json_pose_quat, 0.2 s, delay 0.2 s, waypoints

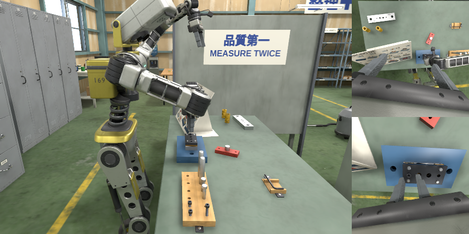R 330 33 108, 0 0 -100, 24 -97 0, 28. L 395 210 520, 28 -9 -96, -30 -96 0, 110. Base. Camera 232 -1042 509, 2 95 -30, 100 -2 0
{"right": {"position": [0.330, 0.033, 0.108], "rotation": [0.000, 0.993, 0.121, -0.001], "gripper": 0.028}, "left": {"position": [0.395, 0.210, 0.520], "rotation": [0.024, 0.978, -0.148, 0.145], "gripper": 0.110}, "base": [0.000, 0.000, 0.000]}

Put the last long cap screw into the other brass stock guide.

{"right": {"position": [0.332, 0.004, 0.120], "rotation": [0.000, 0.988, 0.156, -0.001]}, "left": {"position": [0.395, 0.209, 0.520], "rotation": [0.025, 0.977, -0.148, 0.149]}}
